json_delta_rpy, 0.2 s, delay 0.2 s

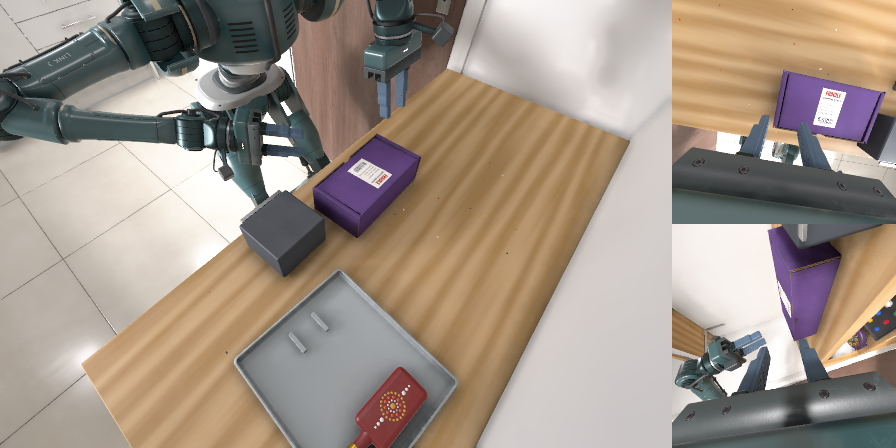R 402 -127 110, 63 76 -16, -14 -9 -99, 40. L 497 50 167, 17 1 -98, 12 -99 1, 40. Base. Camera 836 -390 545, -43 36 -83, 65 76 -1

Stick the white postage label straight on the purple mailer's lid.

{"right": {"position": {"x": -1.0, "y": -1.3, "z": -0.3}, "rotation": {"roll": -0.1, "pitch": 0.1, "yaw": 0.2}}}
